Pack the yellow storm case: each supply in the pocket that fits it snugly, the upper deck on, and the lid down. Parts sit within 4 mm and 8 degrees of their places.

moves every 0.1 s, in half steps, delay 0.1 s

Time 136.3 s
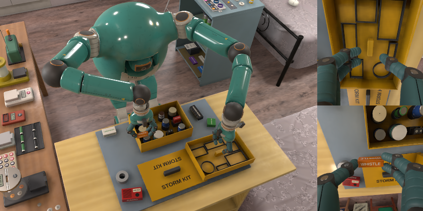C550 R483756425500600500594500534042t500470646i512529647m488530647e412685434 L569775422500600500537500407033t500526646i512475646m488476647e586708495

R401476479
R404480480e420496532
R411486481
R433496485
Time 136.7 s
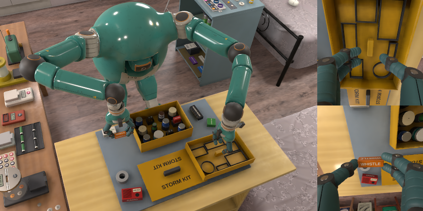C550 R461751420500600500594499534042t500470646i512529647m488530647e392684440 L569775422500600500537500407033t500526646i512475646m488476647e586708495

R453506489
R476506495
R494502500
hold
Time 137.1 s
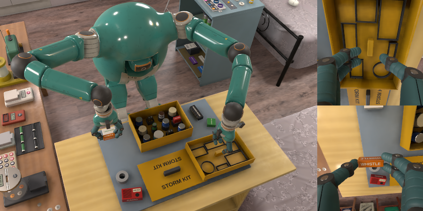C550 R453751418500600501594500534042t500470646i512529647m488530647e383686444 L569775422500600500537500407033t500526646i512475646m488476647e586708495

hold
L500520500t500496500i500504500m500504500
L501538498t500495500m500505500
L503546499t500495500i500504500m500505500
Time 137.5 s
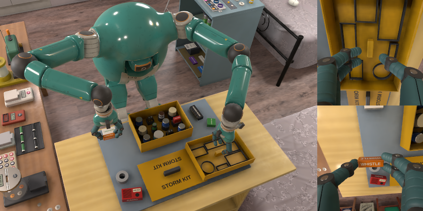C550 R453751418500600501594500534042t500470646i512529647m488530647e383686444 L569779422500600500537500407028t500523646i512478646m488478647e586710494

L500544500t500498500i500501500m500501500
L500536500t500493498i500505499m500505499
L500528500t500497499i500501500m500502500
L500514500t500492497i500506498m500506498
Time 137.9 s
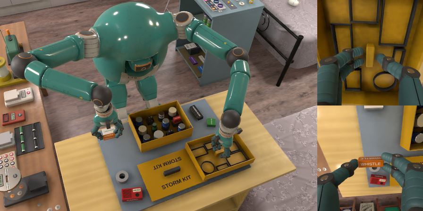C550 R453751418500600501594500534042t500470646i512529647m488530647e383686444 L569786422500600500537500407020t500519645i512481646m488482646e585713494

L500506500t500499500i500501500m500501500
Lt500503502i500500501m500499501
hold
Lt500499501i500502501m500503501
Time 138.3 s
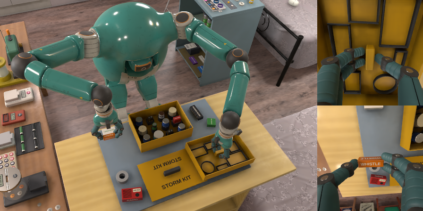C550 R453751418500600501594500534042t500470646i512529647m488530647e383686444 L569788422500600500537500407018t500518645i512482646m488483646e585714494

Lt500495500i500505500m500505500
Lt500494500i500505500m500506500
Lt500495500i500505500m500506500
Lt500498499i500501499m500502499
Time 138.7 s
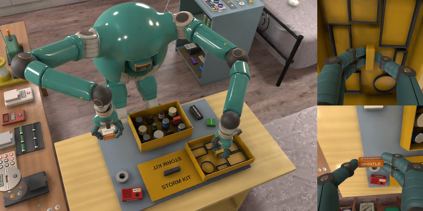C550 R453751418500600501594500534042t500470646i512529647m488530647e383686444 L569788422500600500537500407012t500515646i512486647m488486648e585714494

Lt500489495i500508497m500509496
Lt500480489i500515493m500516492
Lt500474486i500520491m500521490
L500498500
hold
L500494500
L500484500
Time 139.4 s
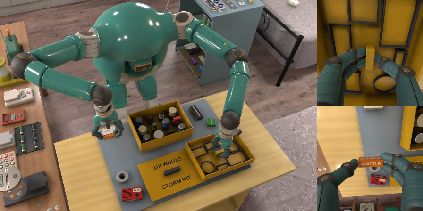C550 R453751418500600501594500534042t500470646i512529647m488530647e383686444 L569788422500600500537500407009t500513645i512487646m488487646e585715494

L500468500501498498500
L492440503
L479418509
L461420521501502498500
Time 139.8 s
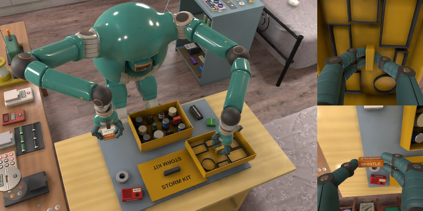C550 R453751418500600501594500534042t500470646i512529647m488530647e383686444 L568779422501600500538500407008t500513645i512487646m488487647e586711494

L442434530
L432450535
L427460537e500468504
L422472542501500498500e495472502
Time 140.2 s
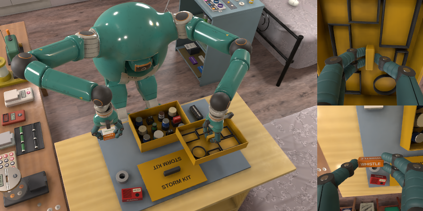C550 R453751418500600501594500534042t500470646i512529647m488530647e383686444 L553766430502600501537500407008t500513645i512487646m488487647e587702496

L420476543e491478496
L420484543e488484493
L419486540e483484489
L420492543503500499500
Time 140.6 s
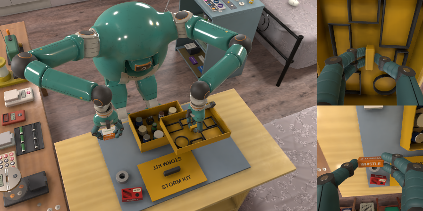C550 R453751418500600501594500534042t500470646i512529647m488530647e383686444 L536763440503600501537500407008t500513645i512487646m488487647e584697495

L420492543
L418496542
L418502542500500500500
L421506541501500498500
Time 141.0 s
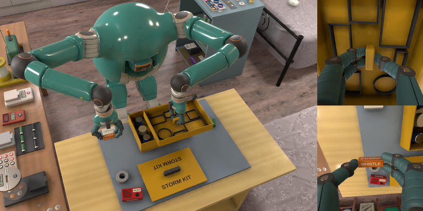C550 R453751418500600501594500534042t500470646i512529647m488530647e383686444 L520763448503600501537500407008t500513645i512487646m488487647e580696492

L423510540
L440514531
L460516523500502500500
L482510512
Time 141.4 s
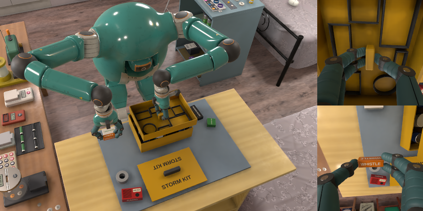C550 R453751418500600501594500534042t500470646i512529647m488530647e383686444 L504767457505600502537500407008t500513645i512487646m488487647e570697485

hold
hold
L501508498504500500500
L499518497506500500500
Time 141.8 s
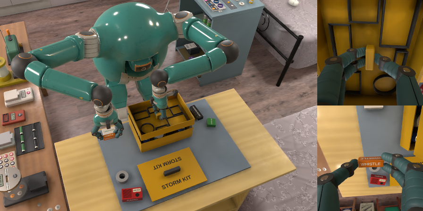C550 R453751418500600501594500534042t500470646i512529647m488530647e383686444 L504767457505600502536500407008t500513645i512487646m488487647e570697485

L500520500
L500514500502500501500
L500512500
L500508500
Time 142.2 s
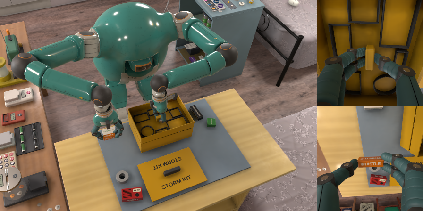C550 R453751418500600501594500534042t500470646i512529647m488530647e383686444 L504773457504600505536503407008t500513645i512487646m488487647e569701483

L500504500
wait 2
L500502500t500487495i500510496m500511496
Lt500500501i500501500m500501500
L500500500t500502500i500499500m500499500
R502500501 L504498502t500502500i500497500m500497500
R517502507 L511482505t500503499i500497499m500497499e511484509
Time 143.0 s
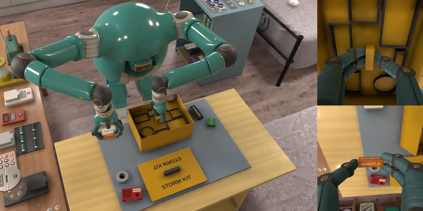C550 R453751418500600501594500534042t500470646i512529647m488530647e383686444 L504773457504600505536503407012t500515646i512486647m488486647e569701483

R537504515499498502500 L526462511e524470521
R561506525 L550450520497500501500i500499500m500498500
R577508534502498501500 L571448531t500501500
R584510537e573486476 L583448534499500502500
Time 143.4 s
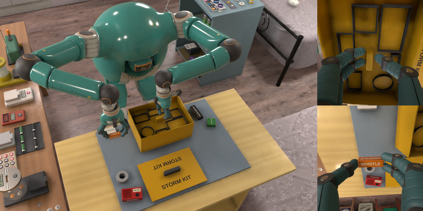C550 R460752421499600500594501535042t500470646i512529647m488530647e389685441 L510766460504600504536502407017t500518645i512483646m488483646e575696488

R583512536500498500500 L587456536i500499500
R583512536 L589460536500500500500t500501500
R583514536500498500500 L590464539500500500500
R583514534 L591466537
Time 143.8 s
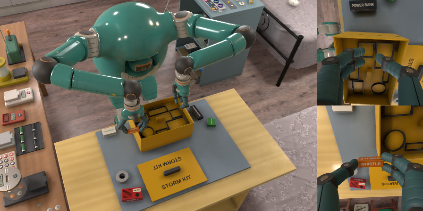C550 R479755430498600501593501536042t500470646i512529647m488530647e406683436 L529756467503600503536502407018t500518645i512482646m488483647e591691504

R583516536500498500500e585500492 L593468538500500500500e548490593
R581520535500498500500e587500499 L593470538e544490598
R577522534500498500500 L593470538499500502500e535494599
R558524526 L593472538
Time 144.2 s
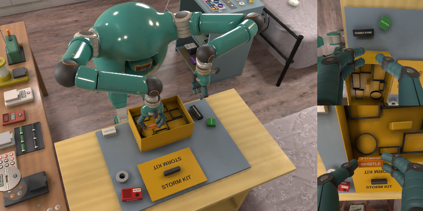C550 R497759437498600501593502537042t500470646i512529647m488530647e425684434 L549749475502600502536501407019t500519645i512482646m488483647e602689525

R539524516500498500500 L593474538
R519516508 L594476539
R506504502 L593478538500500500500
L594480539
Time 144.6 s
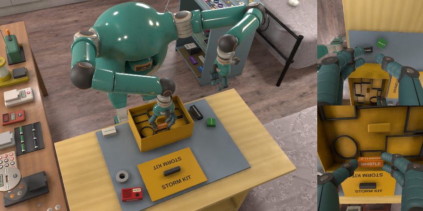C550 R506763441497600501592502538042t500470646i512529647m488530647e436686434 L570743484502600502536501407019t500519645i512482646m488483647e608690546

L595484541498500499500
L596488539
L594490539500500500500
L591496537
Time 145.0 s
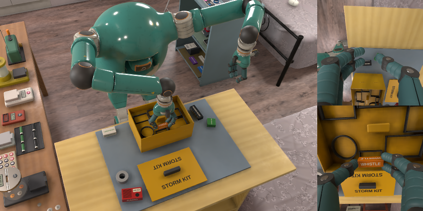C550 R506763441497600501592502538042t500470646i512529647m488530647e436686434 L594739493501600501536500407019t500519645i512482646m488483647e607692567

L585506535500500500500
L563518526498500499500
L539524516498500499500
L517516507
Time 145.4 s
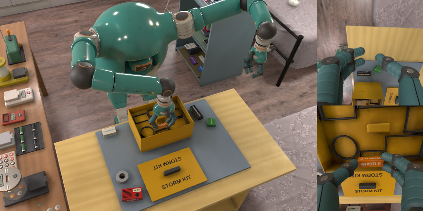C550 R506763441497600501592502538042t500470646i512529647m488530647e436686434 L609740499500600500536500407019t500519645i512482646m488483647e606692573

hold
hold
hold
R501510498
R501522498 L500500500
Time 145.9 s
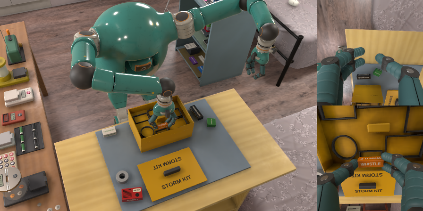C550 R506763441497600501592502538042t500470646i512529647m488530647e436687434 L611742500501600500536500407019t500519645i512482646m488483647e606692574

R501526498
R500524500
R500522500
R500520500
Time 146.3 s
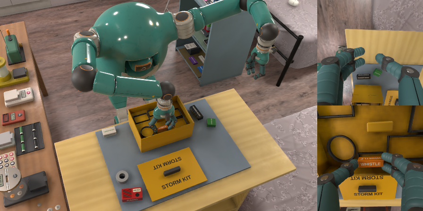C550 R506769441497600501592502538042t500470646i512529647m488530647e437690433 L611742500501600500536500407019t500519645i512482646m488483647e606692574

R500516500
R500512500
hold
hold
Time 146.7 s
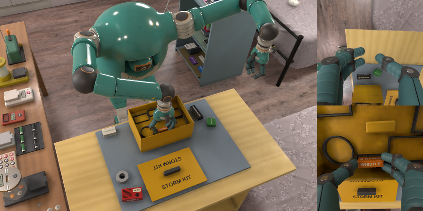C550 R507771441498600501592502538041t500470646i512528646m488530647e437691433 L611742500501600500536500407019t500519645i512482646m488483647e606692574

R498504499t500510498i500495500m500493499
R498500499t500503499i500498500m500497500
Rt500499500i500501500m500501500
R500498500t500498500i500502500m500502500
R500480500500502500500t500497500i500503500m500503500
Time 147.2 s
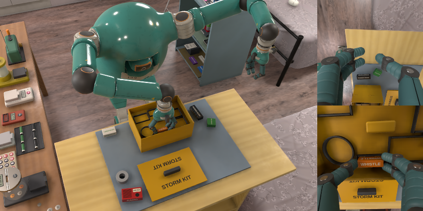C550 R507771441498600501592502538044t500469646i512529646m488531647e437691433 L611742500501600500536500407019t500519645i512482646m488483647e606692574

R500464500499502497500i500503500e495476507
R500472500t500498500i500502500
Ri500501500
hold
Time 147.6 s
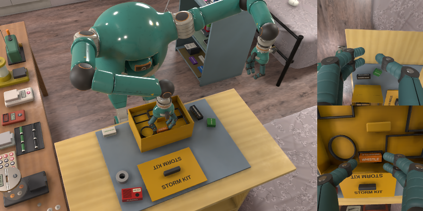C550 R507766441499600500593501537049t500466646i512532646m488533647e436687434 L611742500501600500536500407019t500519645i512482646m488483647e606692574

hold
Rt500505500i500496501m500495500
Rt500513500i500489501m500487500
Ri500488500m500487499
Rt500503499i500498499m500497499
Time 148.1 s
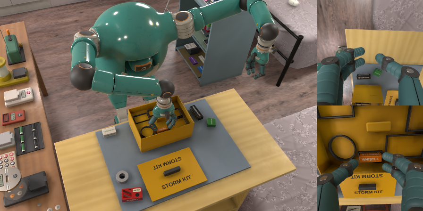C550 R507766441499600500593501537035t500474646i512526647m488526647e436687434 L611742500501600500536500407019t500519645i512482646m488483647e606692574

Rt500506498i500495498m500495498
Rt500502500i500499500m500499500
Rt500506499i500495500m500495500
Rt500508498i500494499m500494499
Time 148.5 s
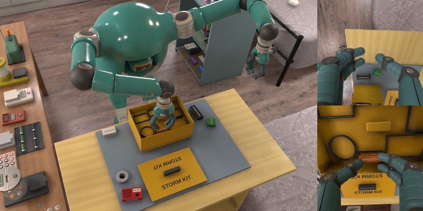C550 R507766441499600500593501537025t500479645i512522646m488521646e436687434 L611742500501600500536500407019t500519645i512482646m488483647e606692574

Rt500510497i500492498m500492498
Rt500499501i500500501m500500501
Rt500494502
R500508500
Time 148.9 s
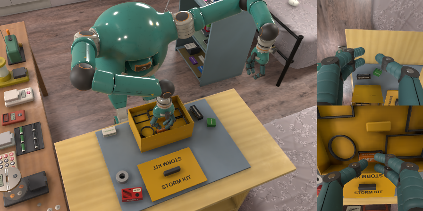C550 R507766441499600500593501537014t500485644i512517646m488516646e436687434 L611742500501600500536500407019t500519645i512482646m488483647e606692574

R500514500m500502500
R500516500m500501500
R500516500
R499518502
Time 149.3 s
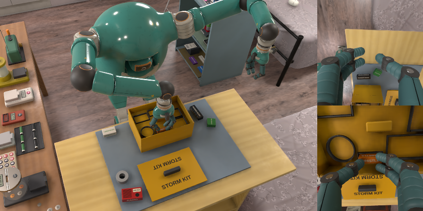C550 R507767441499600500593501537021t500480645i512519647m488518646e436689434 L611742500501600500536500407019t500519645i512482646m488483647e606692574

R500518500m500502501
Rt500499501
Rm500503501
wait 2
R498508499t500496502i500503500m500507502
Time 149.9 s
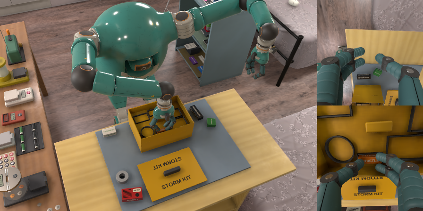C550 R507768441499600500593501537021t500480645i512519647m488518646e436689433 L611742500501600500536500407019t500519645i512482646m488483647e606692574

R500498500t500495502m500508502
R504478502502506501500t500494502m500508502
R513458505500510500500t500496500m500506501
R534444516500512500500t500500499m500499499e530470517
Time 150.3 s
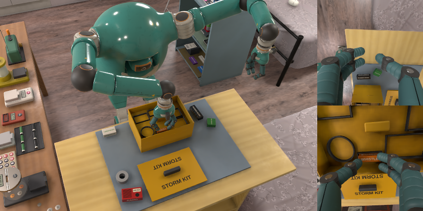C550 R508764442498600500594502534031t500475647i512521647m488525648e437687434 L611742500501600500536500407019t500519645i512482646m488483647e606692574

R558444528500514500500m500497499e551470523
R575460533501514498500t500502499e569482526
R583480536500512500500e578494530
R585494539500512500500e583502534
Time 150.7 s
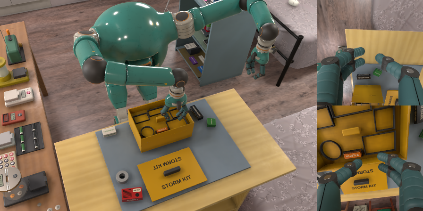C550 R521755447498600501597501525029t500477645i512521647m488523647e446683438 L611742500501600500536500407019t500519645i512482646m488483647e606692574

R587504540501514498500
R586512538499514497500
R584522539500512500500
R582530538500512500500
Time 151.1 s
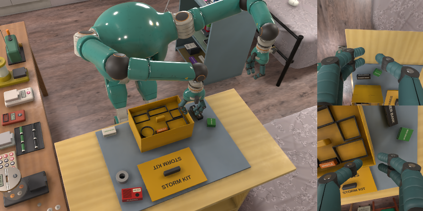C550 R542757457498600501599502514028t500477645i512522647m488523647e470688449 L611742500501600500536500407019t500519645i512482646m488483647e606692574

R581536535499514497500e576536553
R577544534499514497500e573536560
R571552531499512497500
R562564528501512498500
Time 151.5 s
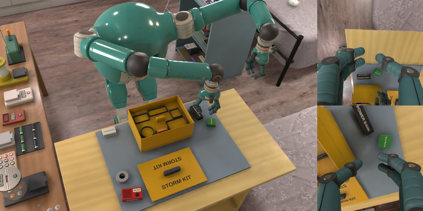C550 R559767465499600501600501504028t500477645i512522647m488523647e486697462 L611742500501600500536500407019t500519645i512482646m488483647e606692574

R549572522500514500500
R531562513498514499500
R515548506499512497500
R506526500
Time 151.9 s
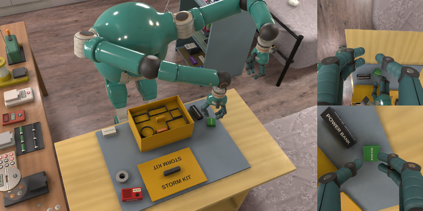C550 R566779468499600501600501495028t500477645i512522647m488523647e493708470 L611742500501600500536500407019t500519645i512482646m488483647e606692574

hold
hold
hold
R499508497t500491500i500509500m500508500
R501516498t500490500i500510500m500509500
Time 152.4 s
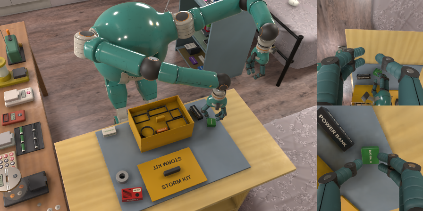C550 R567781468499600501600501494028t500477645i512522647m488523647e494710471 L611742500501600500536500407019t500519645i512482646m488483647e606692574

R500520500
R500520500498502499500
R500522500
R500522500
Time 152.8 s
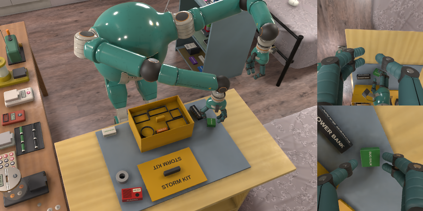C550 R567786468500600500600500493047t500467645i512531647m488531647e494713471 L611742500501600500536500407019t500519645i512482646m488483647e606692574

R500520500
R502516501
R502510501
R500504500
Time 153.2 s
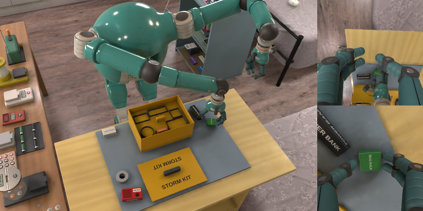C550 R567790468500600500600500493047t500467645i512531647m488531647e494716472 L611742500501600500536500407019t500519645i512482646m488483647e606692574

hold
hold
Rt500505500i500494500m500495500
hold
Rt500505500i500494500m500495500
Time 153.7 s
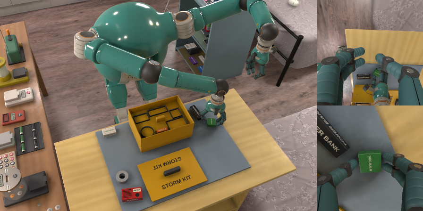C550 R567790468500600500600500493043t500469645i512529647m488529647e494716472 L611742500501600500536500407019t500519645i512482646m488483647e606692574

Rt500505500i500494500m500494500
Rt500499500i500499500m500498500
Rt500506498i500495498m500496498
Rt500513496i500491497m500491497
Rt500518494i500487496m500488496
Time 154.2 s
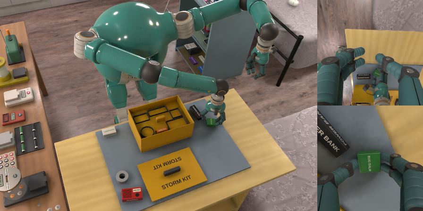C550 R567790468500600500600500493038t500471646i512526647m488526647e494716472 L611742500501600500536500407019t500519645i512482646m488483647e606692574

Rt500517495
R500498500m500488497
R498488499500508500500
R496470500500522500500e499470493
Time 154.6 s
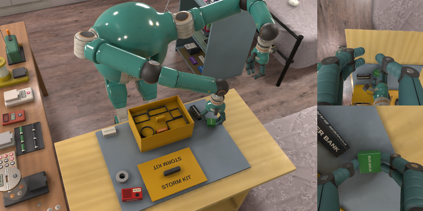C550 R567790468500600500600500493036t500473645i512525647m488526646e494716472 L611742500501600500536500407019t500519645i512482646m488483647e606692574

R488450502500532500500
R476428501500536500500
R461418499500538500500
R449422498500536500500e454418455
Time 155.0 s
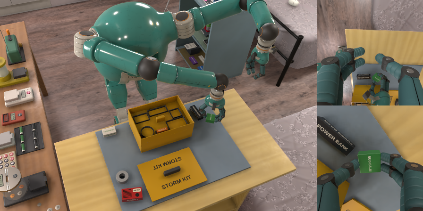C550 R563777468500600500595500468036t500473645i512525647m488526646e489701464 L611742500501600500536500407019t500519645i512482646m488483647e606692574

R440430499502536501500e448420459
R431438500501536503500
R425444499502536501500
R420452500502536501500
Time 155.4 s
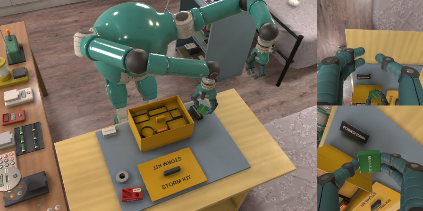C550 R549762468500600500582500443036t500473645i512525647m488526646e475685455 L611742500501600500536500407019t500519645i512482646m488483647e606693574

R416460498501538503500e431440474
R414472499501536503500e429444479
R418496501500536500500e435460480
R431530500500536500500e454484481
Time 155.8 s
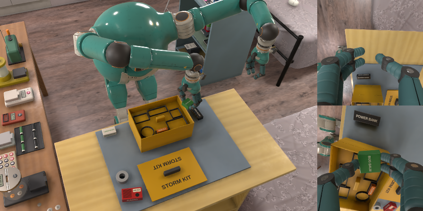C550 R533755468499600500566500425036t500473645i512525647m488526646e464675451 L611742500501600500536500407019t500519645i512482646m488483647e606692574

R453548498501536503500e480498490
R479550498501536503500
R497536501500528500500
R501518503500514500500
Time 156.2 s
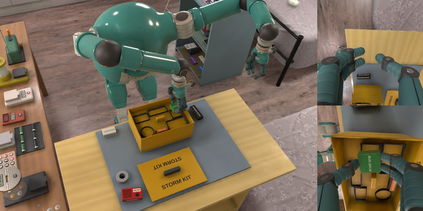C550 R522763467499600500543500410036t500473645i512525647m488526646e458673448 L611742500501600500536500407019t500519645i512482646m488483647e606692574

R500504500
hold
hold
R503508499501500498500
